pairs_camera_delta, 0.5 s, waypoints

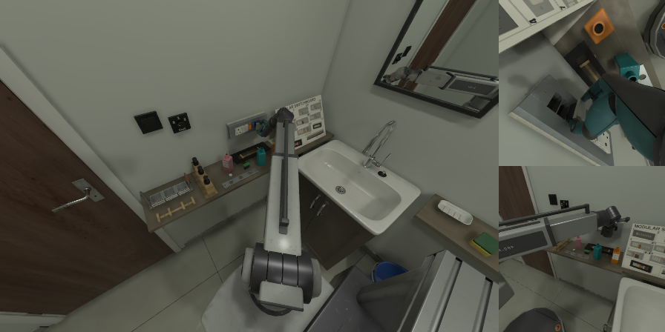R 52 -240 1012, -71 -38 59, 8 79 60, 18, tips 15 18 122, 16 70 123, 7 32 70, -8 29 64, -17 31 57. Base. Camera 770, 0 -69 -72

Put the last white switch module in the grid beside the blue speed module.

position x=-2 y=-2 z=+4 grip=-15 thumb thumb_x=+2 thumb_y=+20 thumb_z=-5 index index_x=+2 index_y=-19 index_z=-4 middle middle_x=+0 middle_y=+0 middle_z=+0 ring ring_x=+0 ring_y=+0 ring_z=-1 little little_x=+1 little_y=+0 little_z=+1 | base forward=+0 left=+0 turn_left=+0.0
